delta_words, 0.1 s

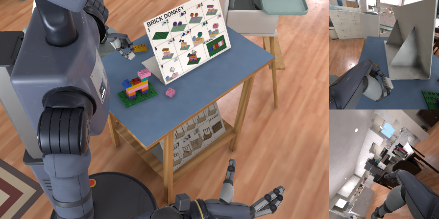R 196 723 399, 58 -7 81, 81 5 -58, 96, tips 15 -12 123, 21 106 124, 4 106 125, -13 107 122, -28 104 102. L -177 1151 1300, 52 76 -40, -62 0 -79, 15, tips 15 -25 124, 15 -64 125, 7 -45 63, -10 -43 56, -22 -42 51. Base. Camera 1936, -1 77 64, 100 1 0

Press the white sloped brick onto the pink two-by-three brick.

R right 1 near 1 tipaway 0t500500500 L right 15 up 24 near 20 ccw 9 close 15t504465486i507534484m500500500r500500500l500500500 B500500500
